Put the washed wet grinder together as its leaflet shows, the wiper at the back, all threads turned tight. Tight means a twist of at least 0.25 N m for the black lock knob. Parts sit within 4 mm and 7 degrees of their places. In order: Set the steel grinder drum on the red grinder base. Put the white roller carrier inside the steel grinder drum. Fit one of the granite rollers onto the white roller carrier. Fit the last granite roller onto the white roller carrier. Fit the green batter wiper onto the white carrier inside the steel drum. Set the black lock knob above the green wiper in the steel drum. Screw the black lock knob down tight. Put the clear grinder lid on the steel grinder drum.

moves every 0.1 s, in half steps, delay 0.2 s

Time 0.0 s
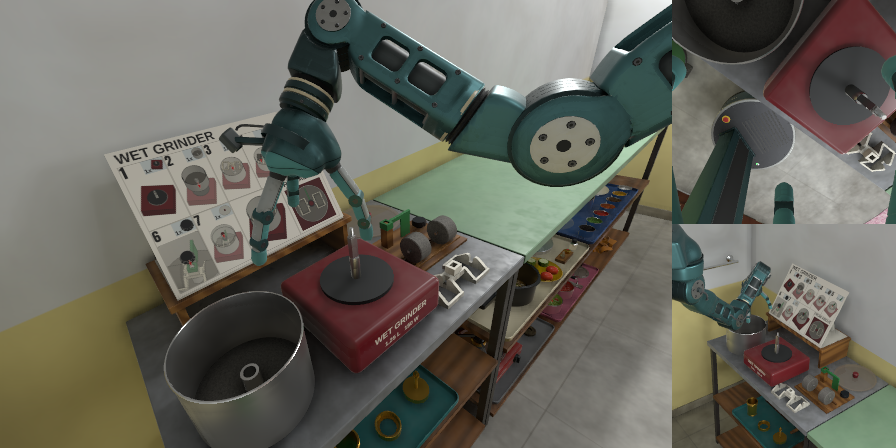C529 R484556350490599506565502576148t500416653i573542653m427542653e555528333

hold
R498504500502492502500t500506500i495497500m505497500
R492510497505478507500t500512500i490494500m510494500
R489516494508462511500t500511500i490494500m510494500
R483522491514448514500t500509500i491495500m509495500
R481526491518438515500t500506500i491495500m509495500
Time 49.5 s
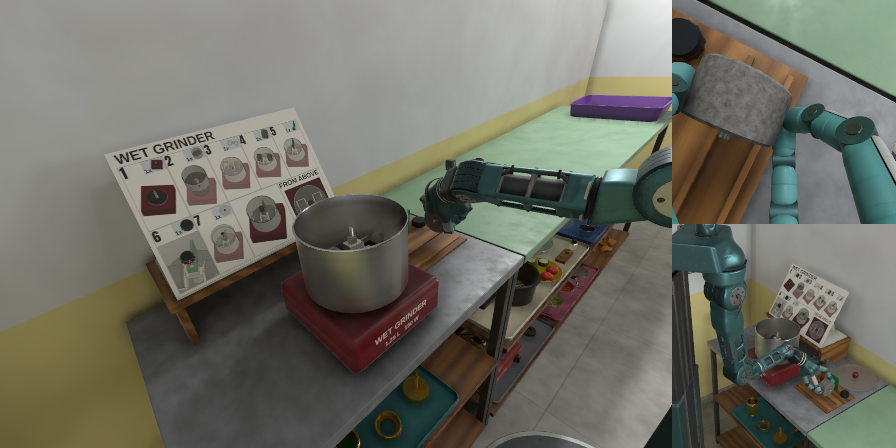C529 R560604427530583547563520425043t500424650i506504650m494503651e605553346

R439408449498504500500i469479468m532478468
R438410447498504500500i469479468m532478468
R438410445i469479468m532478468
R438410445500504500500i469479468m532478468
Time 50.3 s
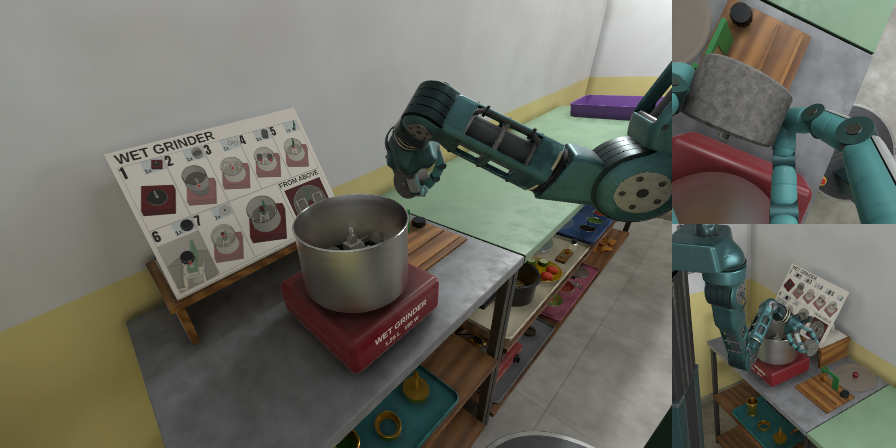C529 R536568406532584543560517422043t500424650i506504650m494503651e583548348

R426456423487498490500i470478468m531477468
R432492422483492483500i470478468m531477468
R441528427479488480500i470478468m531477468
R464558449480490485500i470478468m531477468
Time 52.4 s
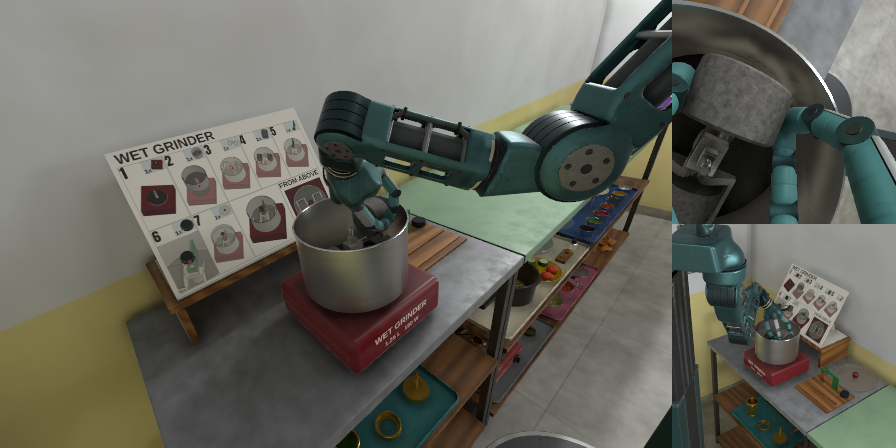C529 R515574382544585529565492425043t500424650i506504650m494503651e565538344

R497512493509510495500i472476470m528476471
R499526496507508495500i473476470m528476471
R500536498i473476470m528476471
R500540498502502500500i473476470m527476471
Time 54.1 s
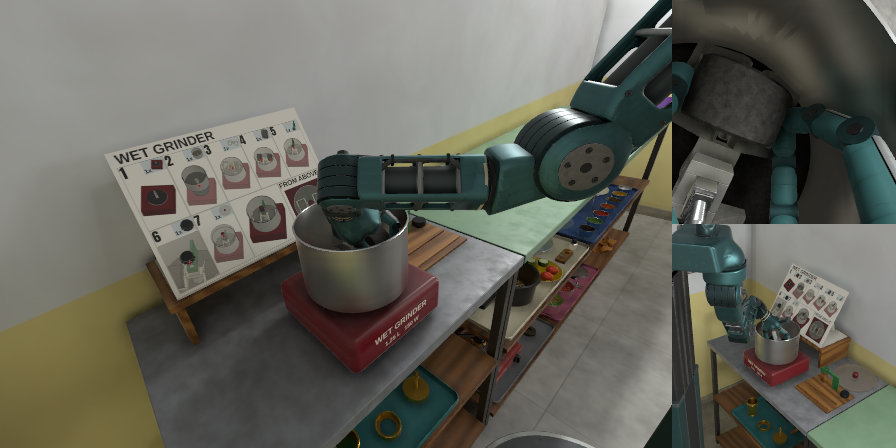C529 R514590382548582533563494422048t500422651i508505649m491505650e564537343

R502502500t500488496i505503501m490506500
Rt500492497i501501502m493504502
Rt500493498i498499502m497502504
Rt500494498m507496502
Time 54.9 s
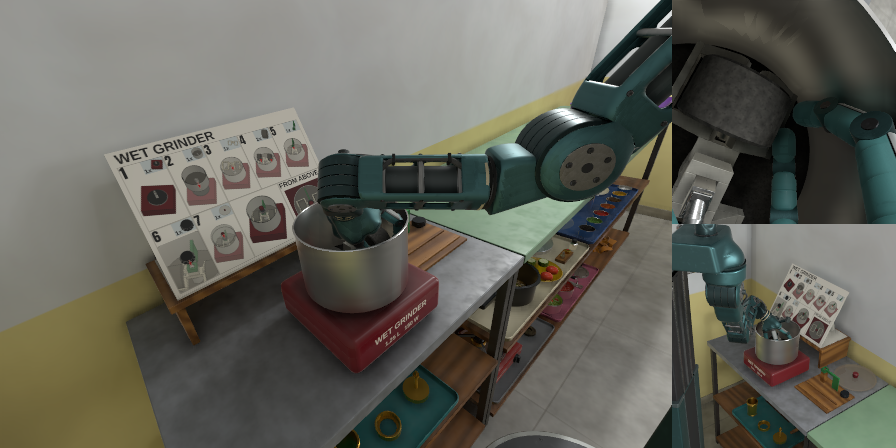C529 R515590382548582533563494423070t500397643i515508651m491505651e564538343

Rm495503501
Rm490506501
Rm491505499
R500502500m491505499
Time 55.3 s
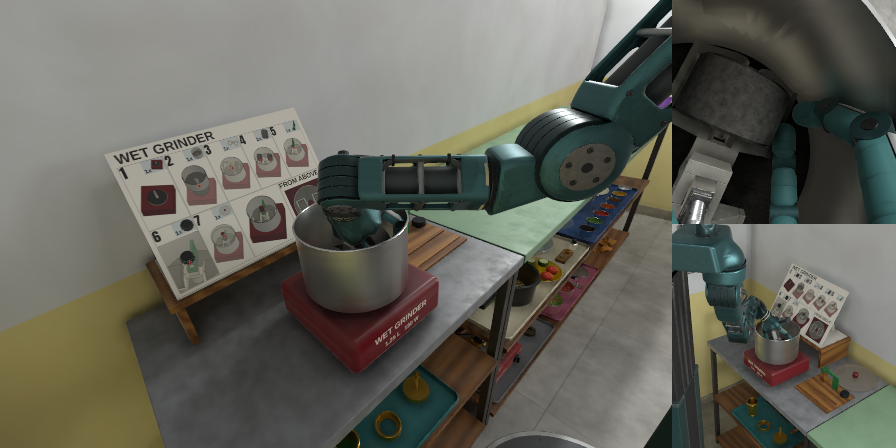C529 R515590382548582533563494423072t500395642i514508651m490506651e564537343

Rm491505500
Rm492505502
Rm495503505
Rm504498503
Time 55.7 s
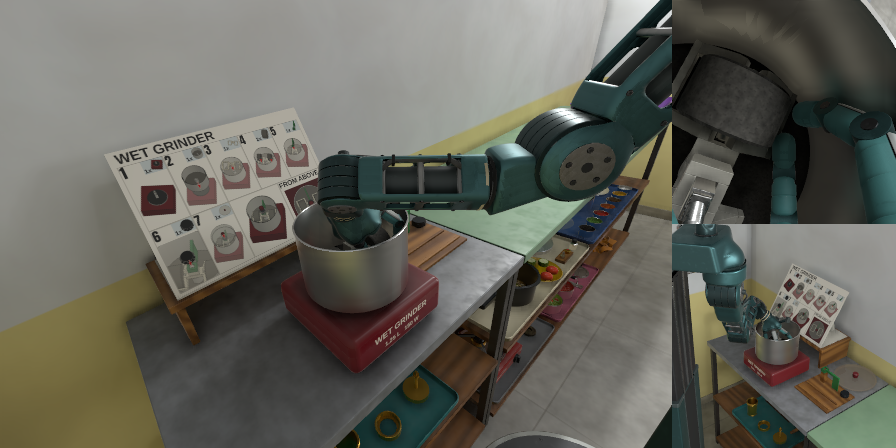C529 R515590382548582533563494423076t500395642i514508651m485509648e564537343

R500498500t500521509i512507501m492505503
R502476502t500532510m488507502
R502450502t500533508
R502434500t500525502m493504501
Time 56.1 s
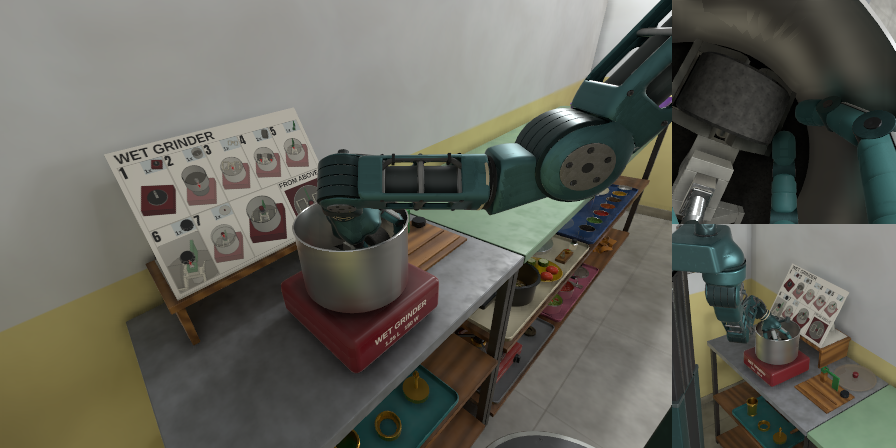C529 R514588381548582533563494423072t500414650i521512652m481511651e564538343

R504430501500500500500t500519501
R504434501501498506500t500518500
R506438503502496514500t500515500
R509444510502494523500t500512500
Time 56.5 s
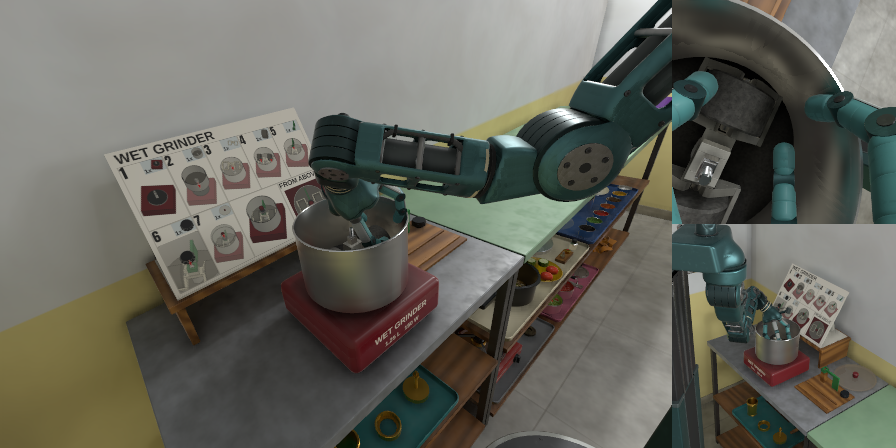C529 R514575382546583533563495423061t500444653i525515652m474515652e564538343

R515448521505492531500t500512500
R522458536506490537500t500512500
R529468547506490537500t500512500
R535478560508490538500t500503499i496498499m504498499
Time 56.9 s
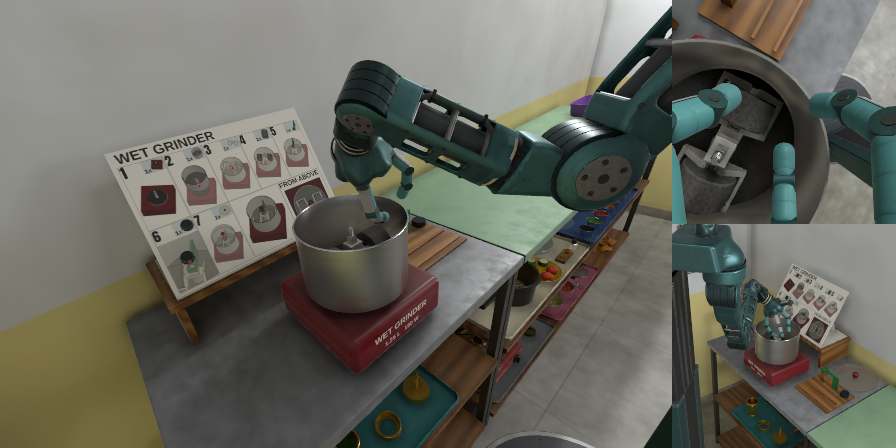C529 R517564386526589537567511427051t500460653i526515652m474515652e573543343

R538486567508490538500t500511496i483490493m517490493
R539496573508490538500t500504500i501500500m499500500
R540508578510490538500t500507499i495497498m505497498
R539522583512492538500t500499502i509505503m491505503
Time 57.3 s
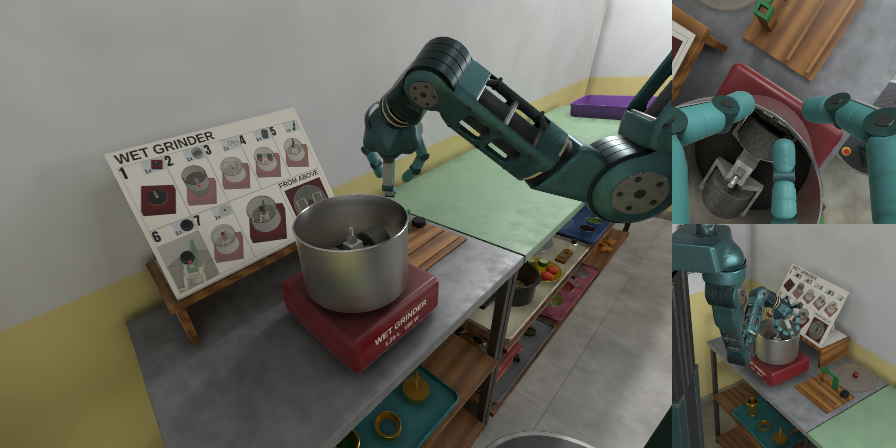C529 R523561399498591542566533433029t500471650i517510649m483510649e589550346

R538536587512494536500
R534550591510496528500
R526564589507500517500i503502501m497502501
R514574587502506500500
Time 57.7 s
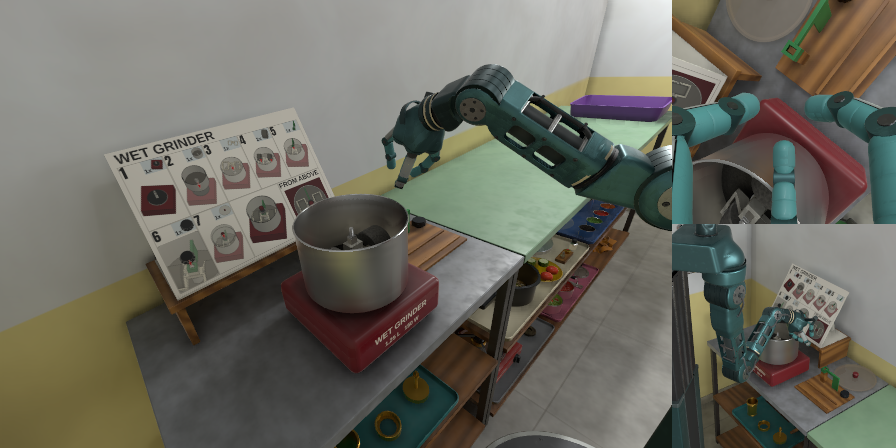C529 R530568417475584548559553439042t500470652i525514652m475514652e605554344

R505580582496510485500
R497572570490512472500
R495562558487512466500
R494552548486512463500
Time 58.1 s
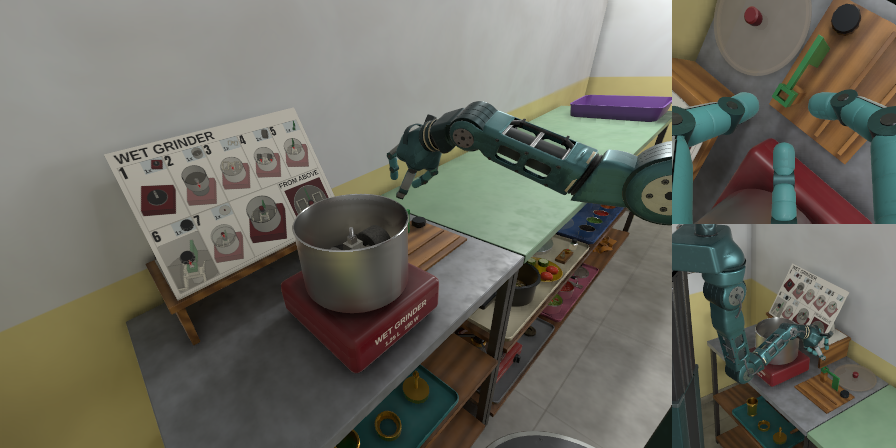C529 R532583434484587547559547434044t500470652i526515652m474515652e600552351

R495550542486510463500
R494548536487508466500
R495550530489508470500
R497548520491506480500
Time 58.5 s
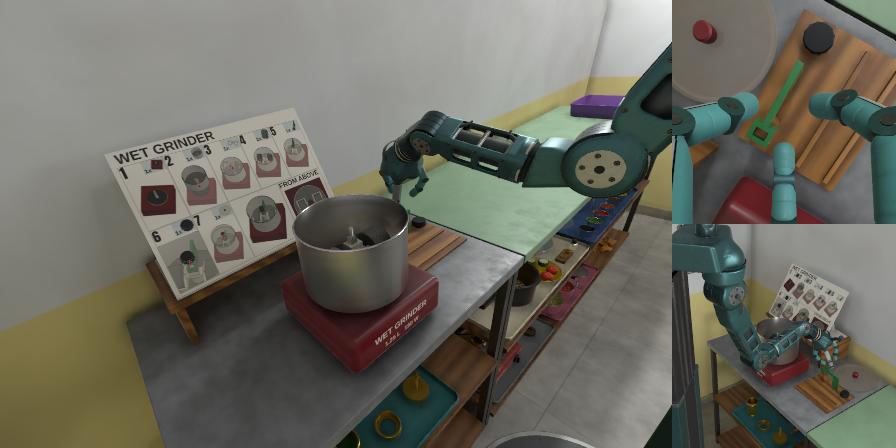C529 R532594442510592539563525426044t500470652i526515652m474515652e587546363

R500542510496502489500
R502526502
hold
hold
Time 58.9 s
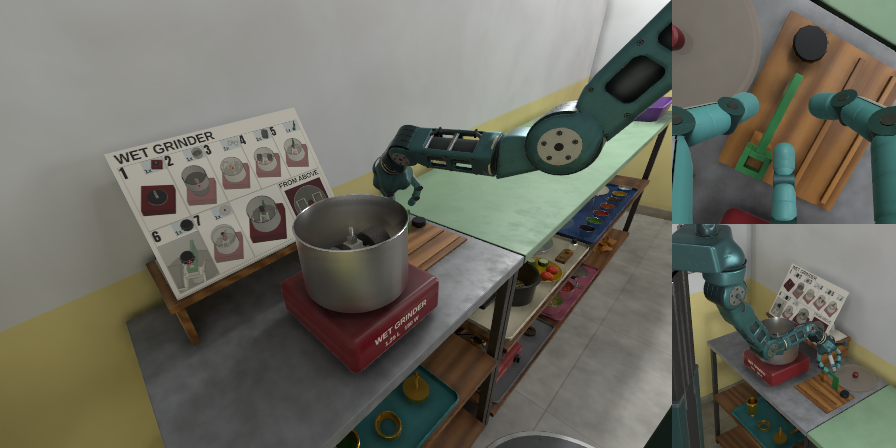C529 R532602445520592535563515424044t500470652i526515652m474515652e580541369

hold
R500518500t500503500i498499500m502499500
R500532500t500505500i496498500m504498500
R500536500t500505500
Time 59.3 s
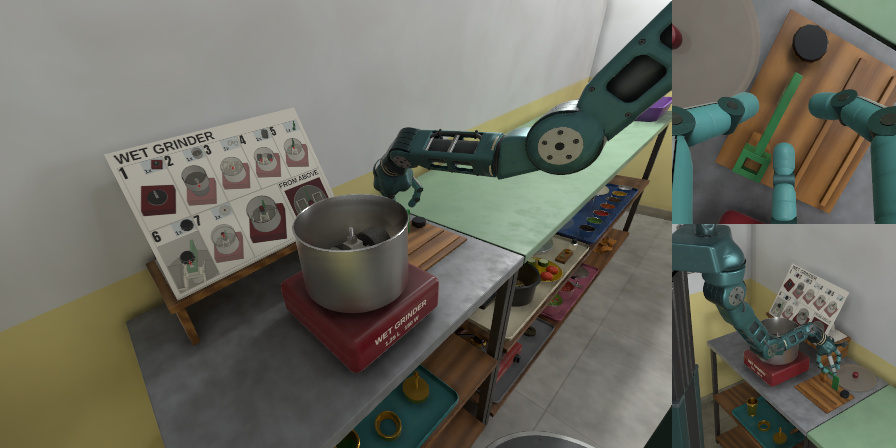C529 R532603445520592535563515424043t500470652i526515652m474515652e580541369

R498528500500500502500t500505500i496498500m504498500
R500516500t500505500i496498500m504498500
R500506500t500505500i496498500m504498500
Rt500505500i496498500m504498500
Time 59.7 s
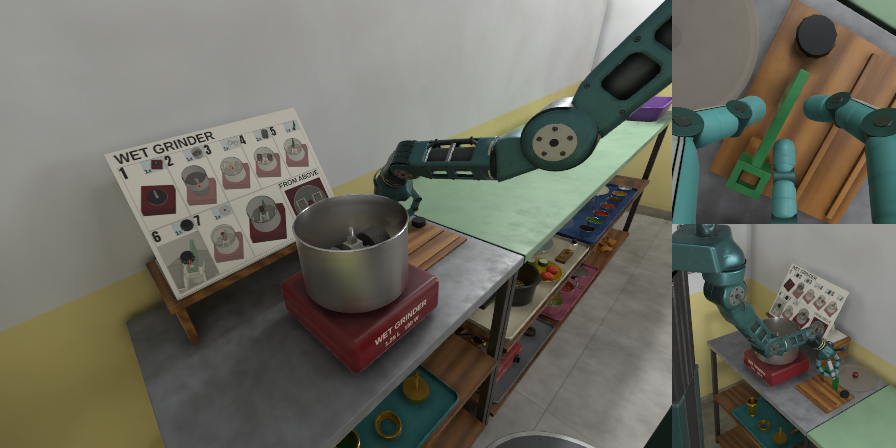C529 R532609445519592535563516424031t500477652i521512652m479512652e579540370

Rt500505500i496498500m504498500
Rt500505500i496498500m504498500
Rt500505500i496498500m504498500
Rt500505500i496498500m504498500
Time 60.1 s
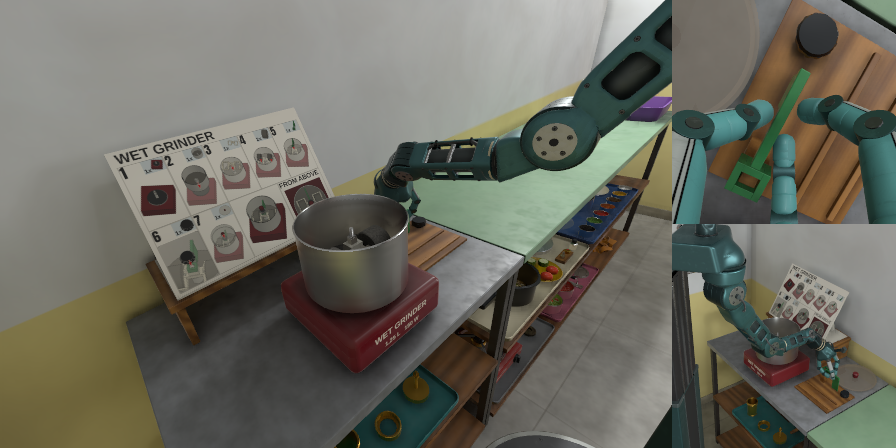C529 R532609445519592535563516424020t500483652i517510652m483510652e579540370

Rt500505500i496498500m504498500
Rt500500499i495497500m500500499
Rt500507496i491495495m509495495
Rt500520488i477487483m524486483
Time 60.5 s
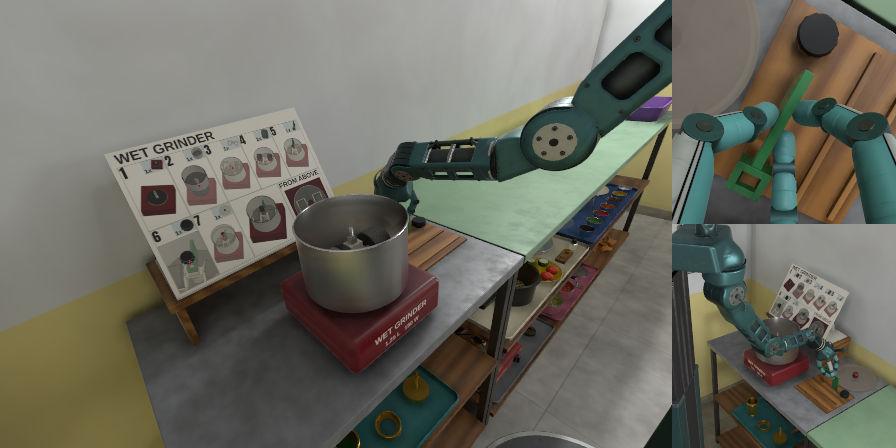C529 R532609445519592535563516424015t500486653i514508653m485509653e579540370

Rt500531479i467481470m535480470
Rt500534476i468481470m532481471
Rt500536474i472483474m526484477
R500496500t500535476i473483475m525485479
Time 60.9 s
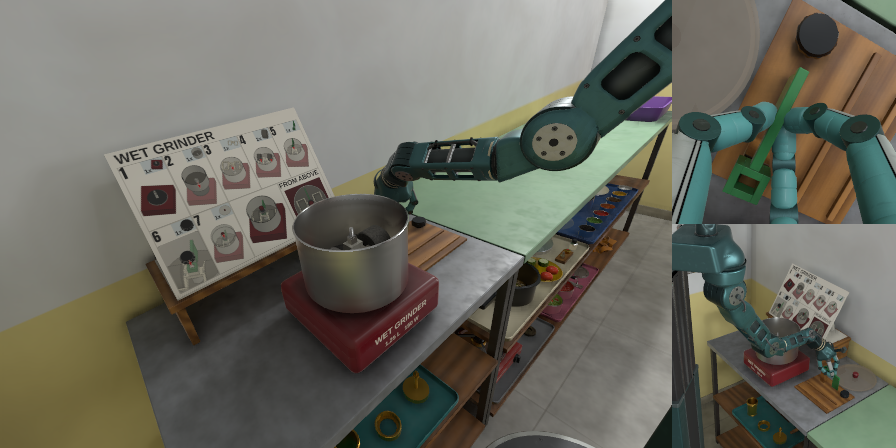C529 R532609445519592535563516424002t500485653i506504648m495503647e579540370

R500478500i473483475m524484479
R500458500t500535475i473482475m524484478
R496446497501510504500i474482475m524483478
R493446495504520511500i474482475m523483478
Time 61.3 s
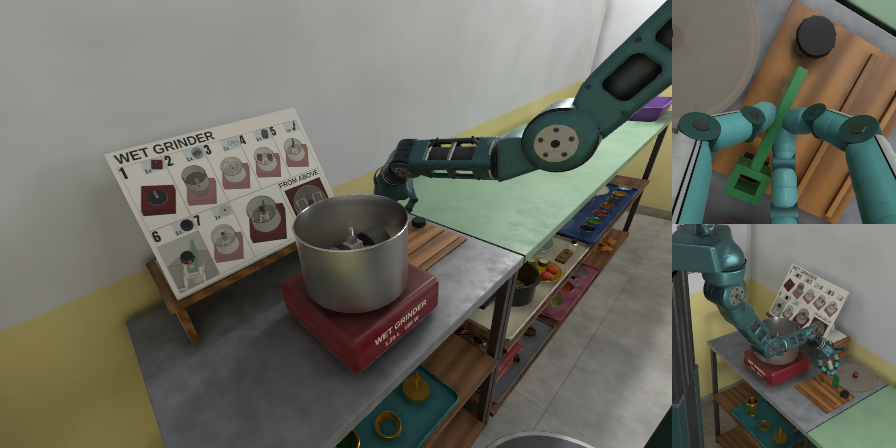C529 R532605445519592535563516424002t500485653i506504649m495503648e580541369

R487450494506528515500i474481475m523483479
R485460493507532517500i475481475m523482479
R481466491507534519500t500535474i475480475m522482479
R482470489507536521500i475480475m522482479
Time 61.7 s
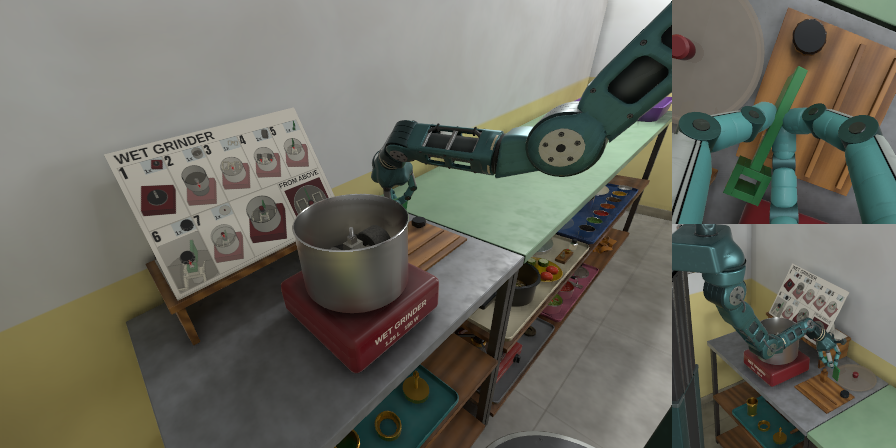C529 R529595444516592535547524415002t500485653i506504649m495503648e579541367

R482472489505536521500t500536474i476480475m522482479
R482474489505536519500i476480476m521481480
R482476489503534519500i476479476m521481480
R480478489503534519500t500536473i477479476m521481480
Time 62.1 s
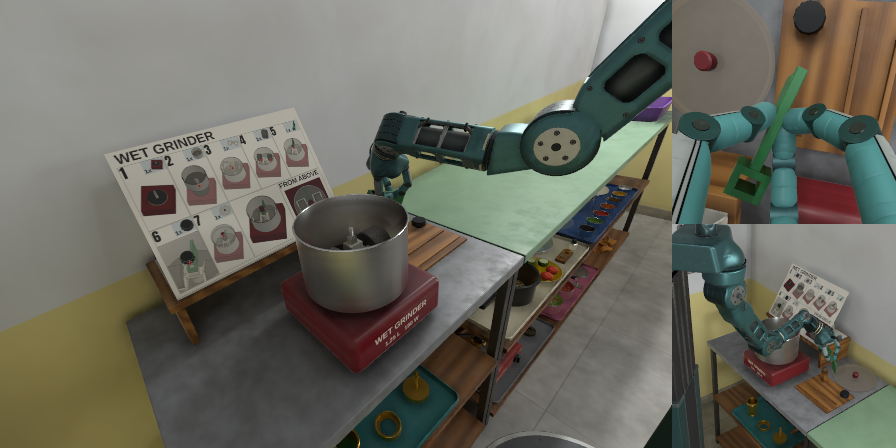C529 R526590442511593535520533407002t500485652i506504649m494503648e576540366

R482480487503534519500i477479476m520481480
R480480487503536519500i477479476m520481481
R480480487501536520500i477479477m520481481
R480480487501536520500i478479477m519481482
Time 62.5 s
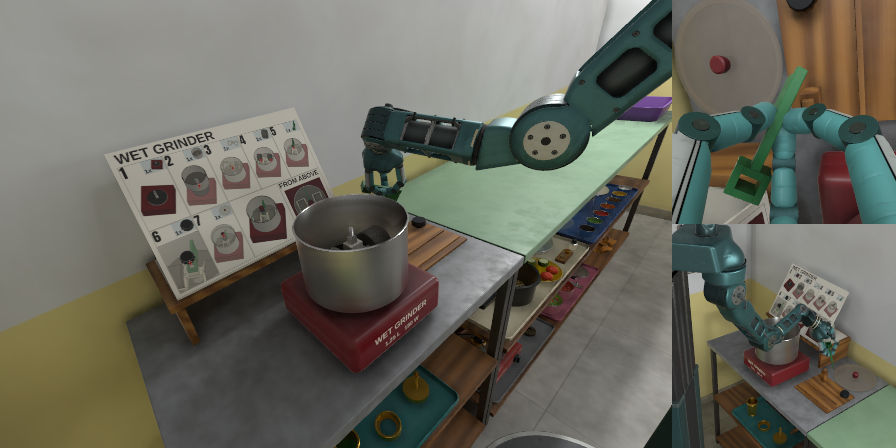C529 R521585439507593535492535407002t500485652i506504649m494503648e571537366

R480482485501536518500i478478477m519481482
R478482486501534518500t500537472i478478477m518481482
R478482486501534520500i479478477m518480482
R478482486499536520500i479478478m518480483
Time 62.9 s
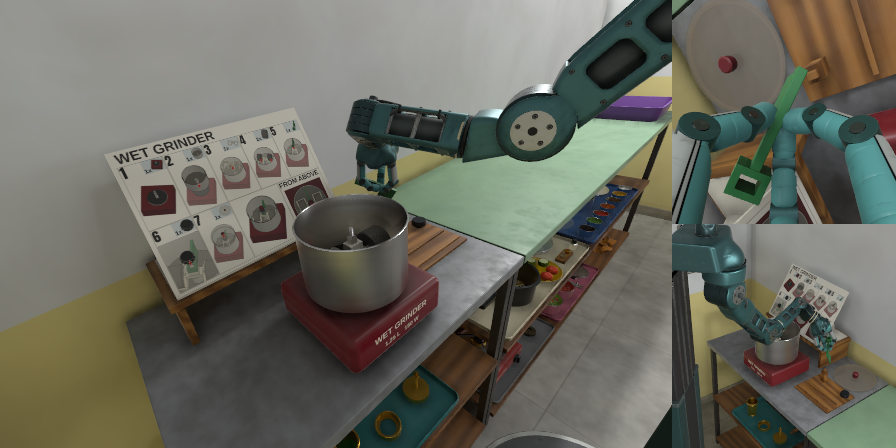C529 R517581436502594535464533413002t500485652i506504649m494503648e566533367

R478484486499536520500i479478478m517480483
R478484486499534520500t500537471i480478478m517480483
R478484486497534518500i480477478m517480483
R478484486497536518500i480477478m516480483
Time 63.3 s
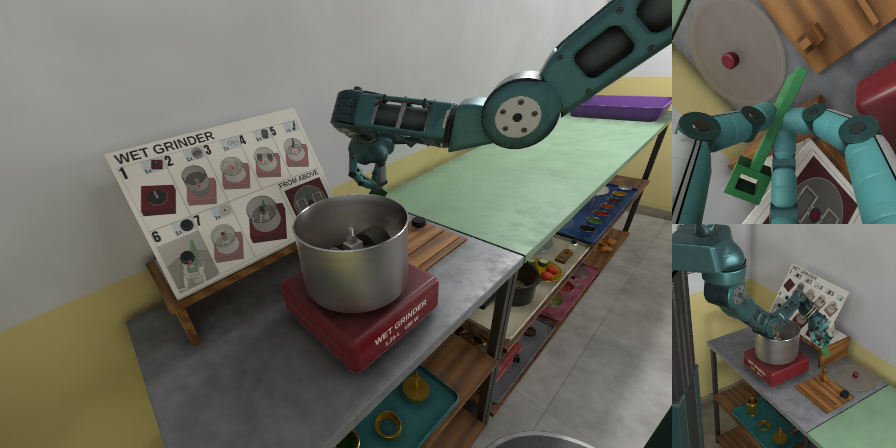C529 R512578433497594534439526425002t500485652i506504649m494503648e561528368

R476484488497536520500i480477479m516480484
R478486486497536520500i481477479m515480484
R478484488497534520500i481477479m515480485
R478486488495534519500t500538471i481477480m515480485
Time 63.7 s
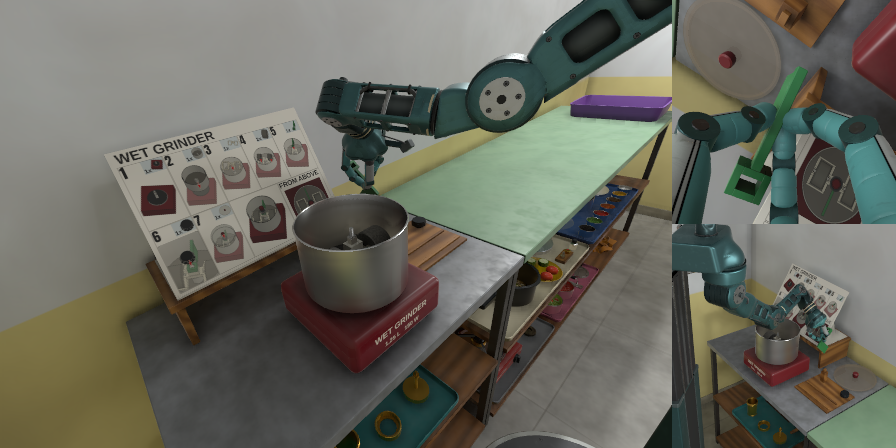C529 R507575431493594534419515443002t500486652i506504649m494503648e555522370

R478486488495534519500i482477479m514479485
R478486488495536519500t500538470i482476479m514479485
R478488486495536519500i482476480m513479486
R478488488495536519500i483476480m513479486
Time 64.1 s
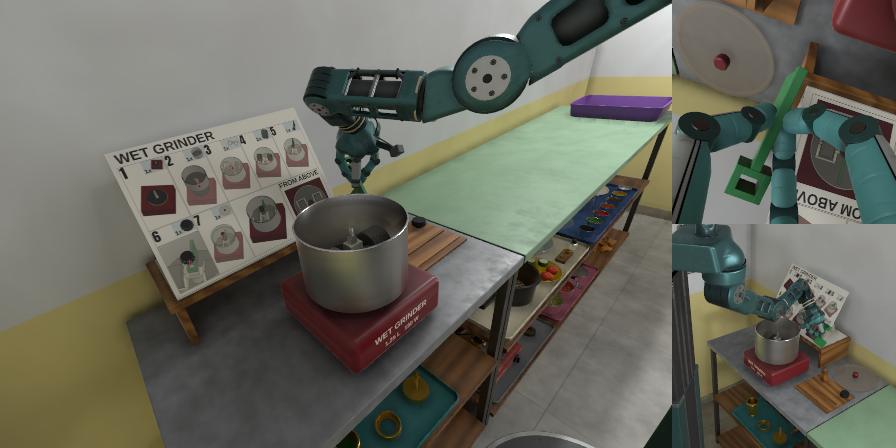C529 R502572428488593533406501465002t500486652i506504649m494503648e551515372

R478488488493534519500i483476480m513479486
R478486488492534521500i483476480m512479486
R478488488492534521500i483476480m512479486
R478488488493534519500t500538469i484476480m512479486
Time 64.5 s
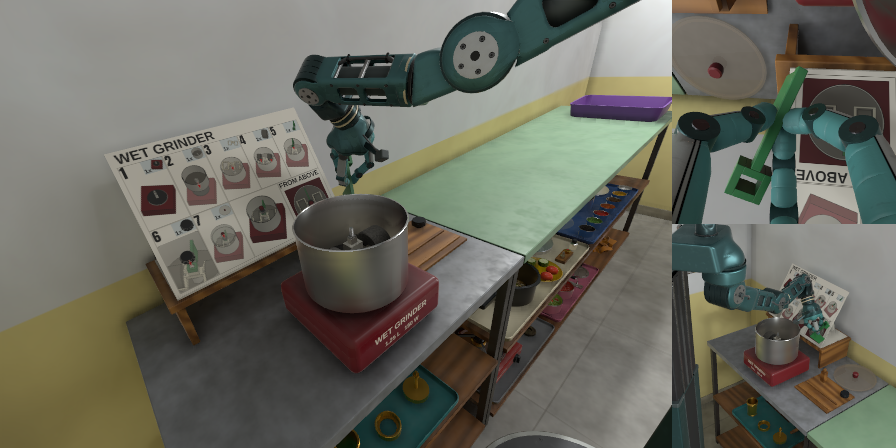C529 R498570426484593533402486489002t500486652i506504649m494503648e548509374

R479488491491534519500i484476480m512479486
R480490489491534519500i484476481m512479487
R480490489491536519500i484476481m512479487
R480488489491536519500i484476481m512479487
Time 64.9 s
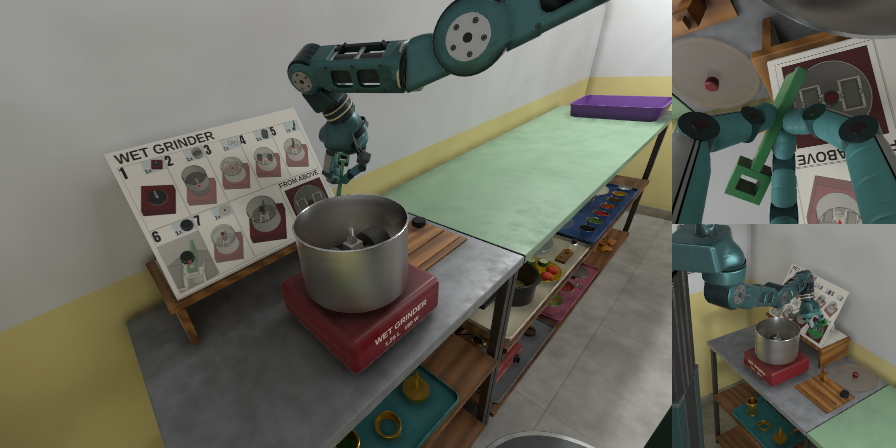C529 R493568423479592533405473514002t500486652i506504649m494503648e546504376

R480488489489534518500i484476481m512479486
R480488489489534518500i484476481m512479486
R480488489489534518500i484476481m512479487
R480488487489534518500i484476481m512479487
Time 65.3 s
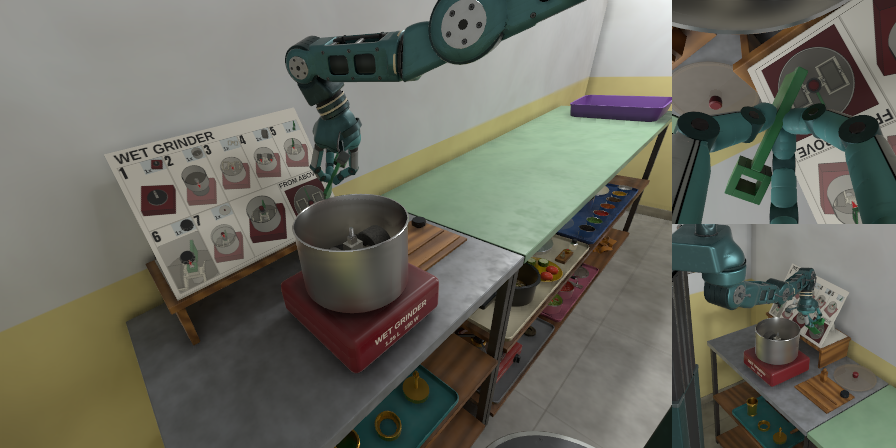C529 R489565421475591532416463539002t500486652i506504649m494503648e545500377

R480488487487534518500i484476482m512479487
R482488487487534516500i484476482m512479487
R482486487487534516500i484476482m512479487
R484488487488532514500i484476482m512479487
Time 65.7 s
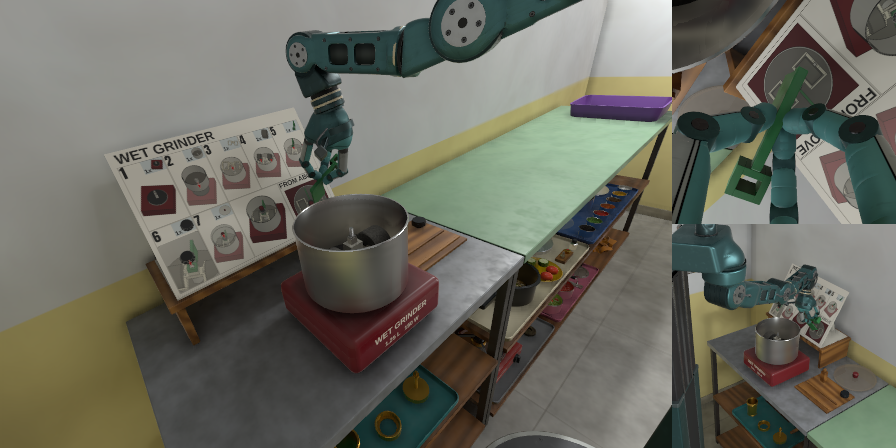C529 R484563418472591531433458562002t500486652i506504649m494503649e546500378

R491492490492522509500i484476482m512479487
R496496497i484476482m512479487
R500500498500500502500i484476482m512479487
Ri484476482m512479487
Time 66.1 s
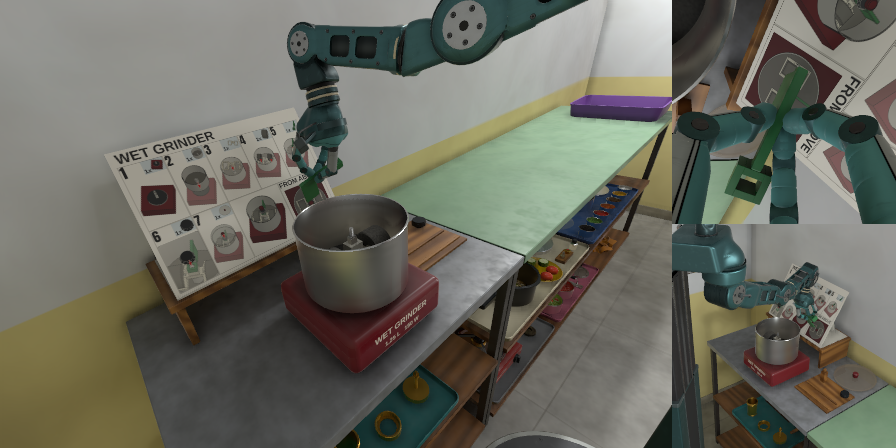C529 R482561416471591531447458574002t500486652i506504649m494503649e547502378

Ri484476482m512479487
R498498500498502502500i484476482m512479487
R495494493495514505500i484476482m512479487
R490490486490526511500i484476482m512479487
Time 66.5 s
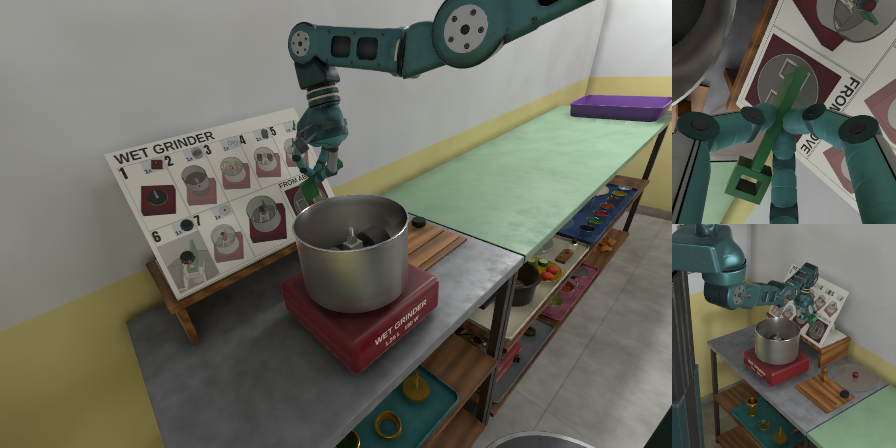C529 R482561416470590530447458574002t500486652i506504649m494503649e547502378

R489488480486532514500i484476482m512479487
R491484480486534514500i484476482m512479487
R495482479486536514500i484476482m512478487
R498482477484536514500i484476482m512478487
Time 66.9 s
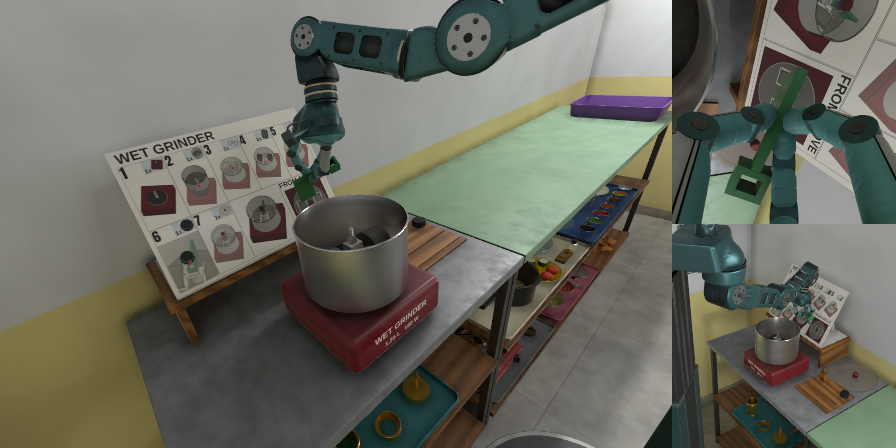C529 R480559413469590529468461586002t500486652i506504649m494503649e549506378

R502482474484536514500i484476482m512478486
R507480473484534512500i484476482m512478486
R511478471484534512500i484476482m512478486
R515478470484534512500i484476482m512478486
